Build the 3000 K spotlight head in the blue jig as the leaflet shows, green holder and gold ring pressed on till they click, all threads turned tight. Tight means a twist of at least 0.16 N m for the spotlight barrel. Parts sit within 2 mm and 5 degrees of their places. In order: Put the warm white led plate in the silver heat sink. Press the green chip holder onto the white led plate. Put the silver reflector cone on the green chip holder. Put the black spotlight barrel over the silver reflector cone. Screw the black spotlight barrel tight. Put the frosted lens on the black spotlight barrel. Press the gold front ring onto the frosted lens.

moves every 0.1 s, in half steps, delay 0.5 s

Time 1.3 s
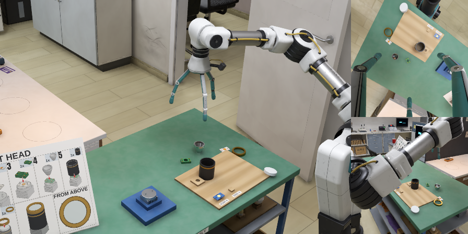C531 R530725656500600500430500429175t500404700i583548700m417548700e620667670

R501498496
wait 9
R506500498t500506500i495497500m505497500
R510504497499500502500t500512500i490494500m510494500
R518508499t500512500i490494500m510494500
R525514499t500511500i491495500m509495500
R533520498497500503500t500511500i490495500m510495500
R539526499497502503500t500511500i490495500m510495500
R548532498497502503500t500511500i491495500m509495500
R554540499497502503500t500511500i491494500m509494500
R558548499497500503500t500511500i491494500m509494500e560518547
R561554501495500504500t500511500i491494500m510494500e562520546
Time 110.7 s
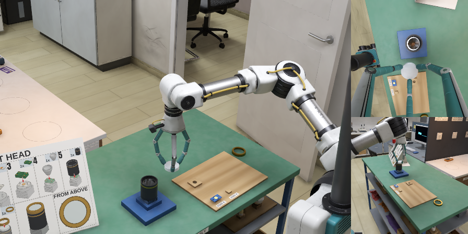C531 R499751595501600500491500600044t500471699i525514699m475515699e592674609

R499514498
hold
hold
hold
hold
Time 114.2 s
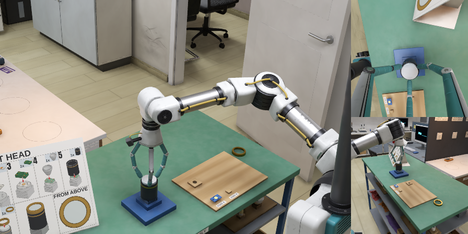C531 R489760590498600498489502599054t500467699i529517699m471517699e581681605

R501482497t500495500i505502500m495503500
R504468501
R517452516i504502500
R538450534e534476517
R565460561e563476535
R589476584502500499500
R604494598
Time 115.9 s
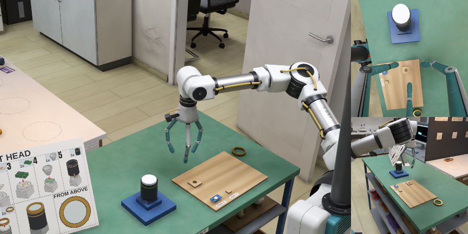C531 R523755625498600499489501599071t500458700i536521699m464521699e619680623

R610534604
R610534604e573536507
R610536604502500499500e564534505
R607540601e559534503
R601544596504500499500e549532502
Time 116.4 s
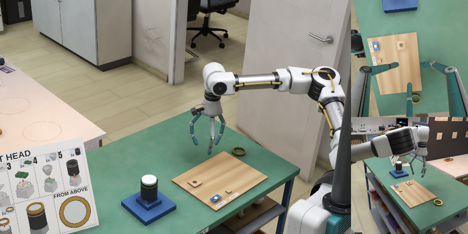C531 R549763649499600499490501599071t500458700i536521699m464521699e639686628

R585554578
R564558558
R535556533
R517546514
R505528503
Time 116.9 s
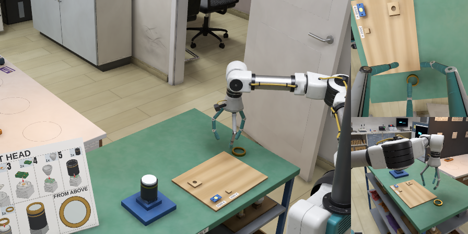C531 R569770670499600499490501599071t500458700i536521699m464521699e653693629

R501514497
hold
hold
hold
R499516498
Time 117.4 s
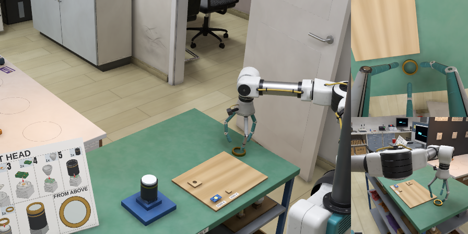C531 R579782680500600500490500599071t500458700i536521699m464521699e657699629

R498534501
R498540501
R498530501
R499516498
hold
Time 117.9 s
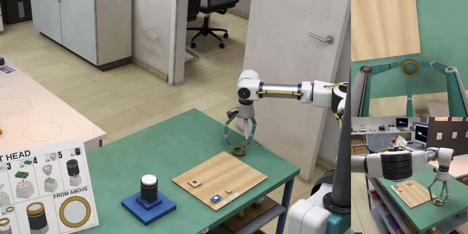C531 R579784680500600500490500599071t500458700i536521699m464521699e657699629

R499502496
hold
hold
hold
hold
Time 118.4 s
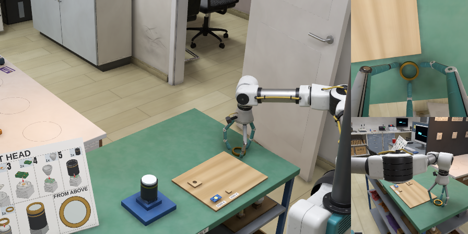C531 R579790681500600500490500599071t500458700i536521699m464521699e656702630

R501498497
Rt500506500i495497500m504497500
Rt500512500i490495500m509494500
Ri490494500m510494500
Rt500510498i487493498m513493498
Rt500522493i472484491m528484491
Rt500533488i459476482m541476483
Rt500530490i461477484m539476484
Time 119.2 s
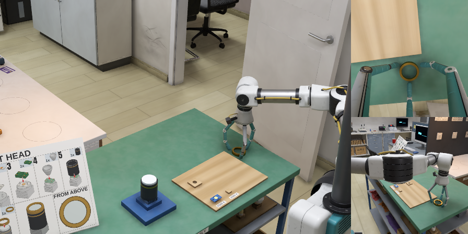C531 R579790681500600500490500599056t500466700i530518700m469518699e656702630

hold
Rt500530491i460476484m541475483
Ri460476483m541474482
hold
hold
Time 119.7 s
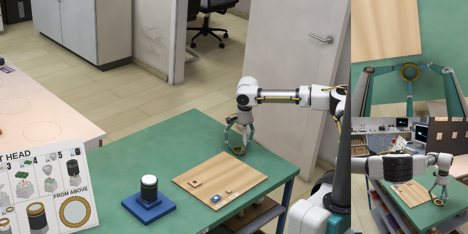C531 R579790681500600500490500599051t500470698i528517699m471518699e656702630

R498484494
R493470490e494488500
R481448479e491478499
R468436464e484472496
R444430440501498497500e476470497
R423434419e458470500
R405438404e448468499
R398442393e441464497
